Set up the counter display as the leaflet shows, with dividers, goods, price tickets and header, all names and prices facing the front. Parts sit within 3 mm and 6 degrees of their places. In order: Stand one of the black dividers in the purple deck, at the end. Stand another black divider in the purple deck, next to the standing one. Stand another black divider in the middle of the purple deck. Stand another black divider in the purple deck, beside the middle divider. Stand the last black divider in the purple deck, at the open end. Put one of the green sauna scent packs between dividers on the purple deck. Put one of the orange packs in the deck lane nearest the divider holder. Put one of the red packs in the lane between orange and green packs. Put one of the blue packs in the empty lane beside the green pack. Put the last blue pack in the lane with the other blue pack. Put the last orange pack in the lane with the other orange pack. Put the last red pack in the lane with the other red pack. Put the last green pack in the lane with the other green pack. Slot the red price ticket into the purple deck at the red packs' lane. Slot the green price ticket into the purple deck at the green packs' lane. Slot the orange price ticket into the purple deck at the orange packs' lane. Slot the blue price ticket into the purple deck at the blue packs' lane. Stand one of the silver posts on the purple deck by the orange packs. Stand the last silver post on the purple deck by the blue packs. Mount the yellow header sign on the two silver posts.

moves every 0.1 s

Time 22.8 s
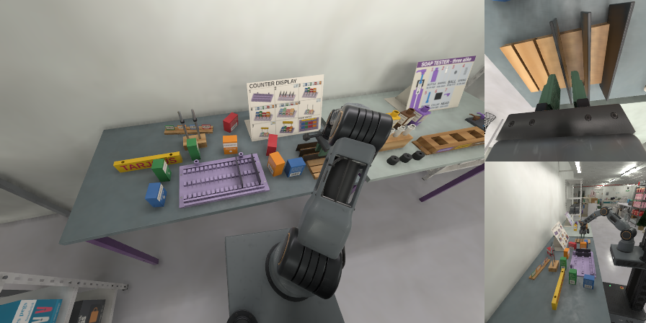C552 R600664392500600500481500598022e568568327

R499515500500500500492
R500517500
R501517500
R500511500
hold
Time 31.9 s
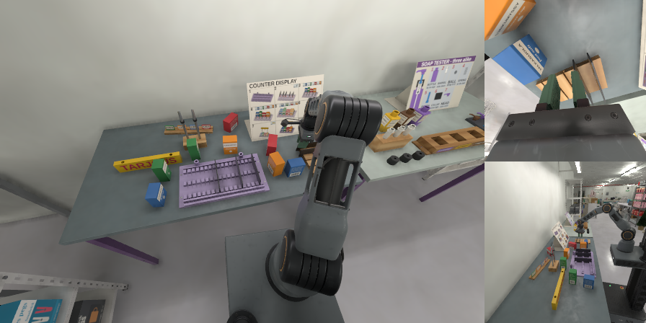C552 R577651395500600499506501600022e555558323

R561507520501478500500
R552512517501481500500
R539517513500485499500
R521522508500492499500
R508521504
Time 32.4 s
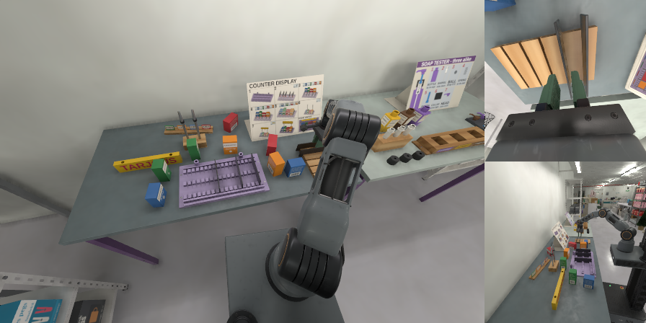C552 R597658401499600499480501598022e567572331

R502513501
R500505500
R500502500
hold
hold
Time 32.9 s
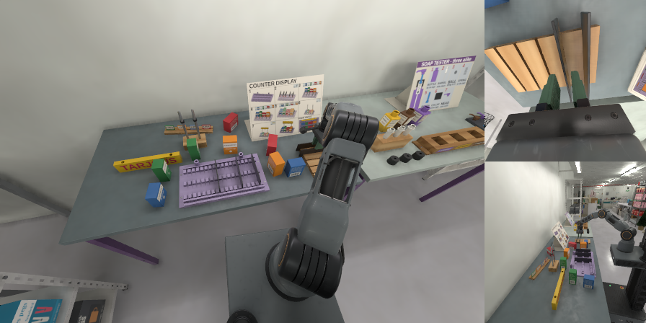C552 R598662401500600500480500598022e567573332

hold
R500505501
R500510501
R500514500
R500515500500500500492
R500518500
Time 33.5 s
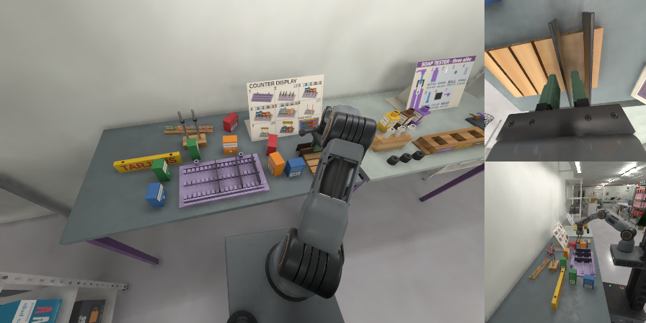C552 R598667402500600500480500598022e568576333

R500517500
R500511500
R500504500
hold
R500500500500500500486
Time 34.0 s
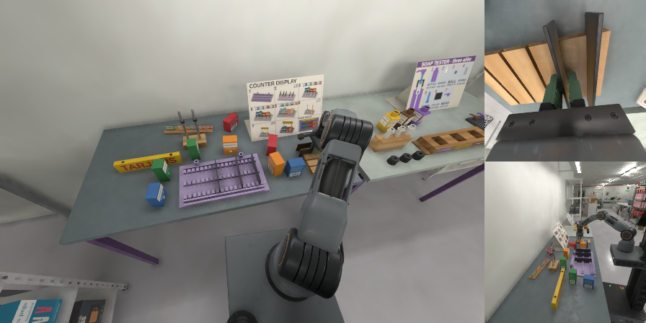C552 R598672402500600500480500598014e568579334

hold
hold
hold
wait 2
R500492500
R500483500
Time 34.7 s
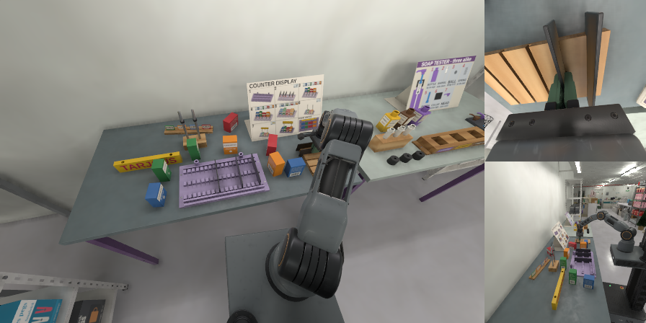C552 R598671402500600500480500598003e568578334

R500467500
R498456499
R490450497500503500500
R479455493500507500500
R463468488500512500500
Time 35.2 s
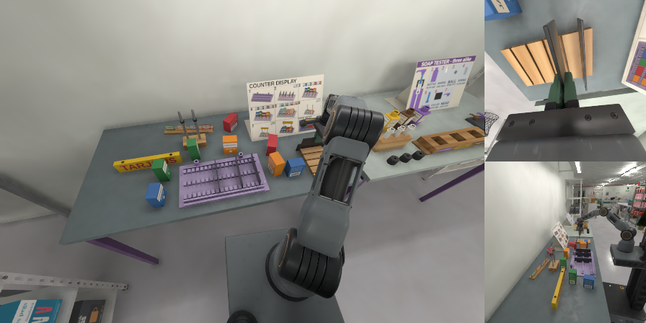C552 R594650400500600500485500599003e564566328

R449480484500516500500
R441488482499519500500
R439492481499520500500
R439494481500520501500
R439493480500520501500
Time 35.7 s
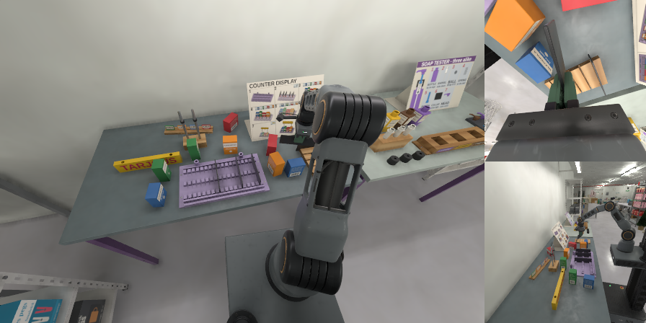C552 R564642391501600500518500598003e550552317

R439494481500520501500
R439496481499520500500
R439498481499520500500
R439499481500520501500
R439501481500520501500
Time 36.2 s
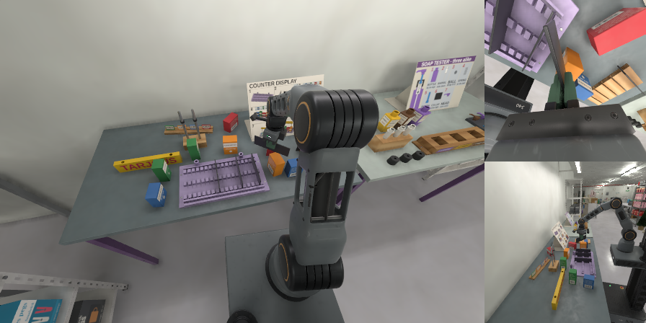C552 R533640381501600500552499586003e538546308

R438502482500520501500
R438504482500520500500
R438505481500520500500
R439506481500520501500
R439508482500520501500
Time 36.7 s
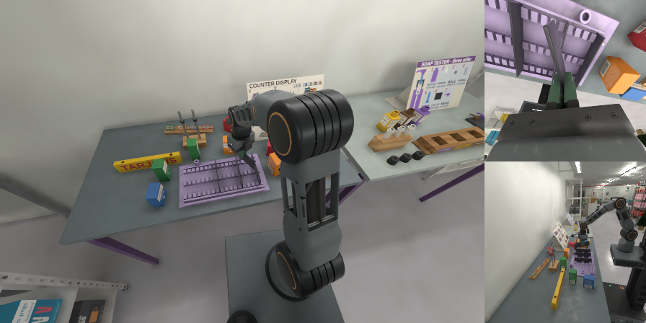C552 R500642371501600501579499561003e527546305

R439509483500520501500
R439510482499520501500
R440511482499520501500
R443515483500519500500
R457524488500514500500
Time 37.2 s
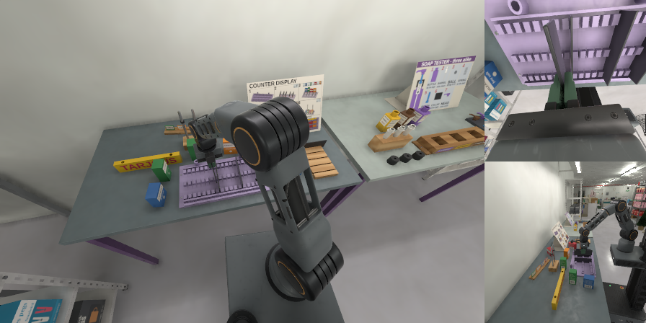C552 R469648362501600500596499530003e513551306

R471533492500509501500
R486533497
R494526500
R499516501500501500500
R500508500
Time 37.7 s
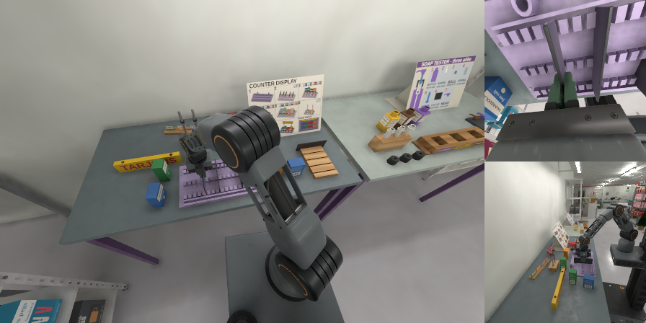C552 R461662360500600500598500521003e505558310

R500503500500500500500
R501502500
hold
hold
R500500500
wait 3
R500501500
